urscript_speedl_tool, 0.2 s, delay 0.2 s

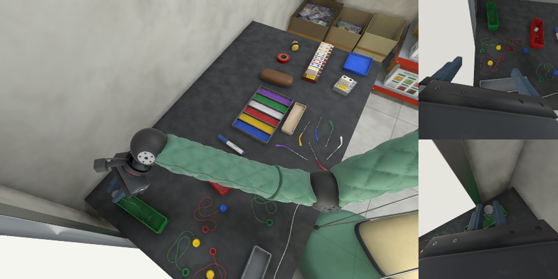R -298 570 155, -64 68 -34, -57 -13 81, 22. L 23 605 -123, -60 63 50, 69 10 72, 110. Camera 782, -5 87 49, 100 5 0

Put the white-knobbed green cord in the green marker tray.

speedl(in_tool([-0.120, 0.001, 0.159, 0.20, -0.40, -0.34]), a=5) # right
rq_move(235) # right
speedl(in_tool([0.000, 0.000, 0.000, 0.00, 0.00, 0.00]), a=5) # left
rq_move(0) # left
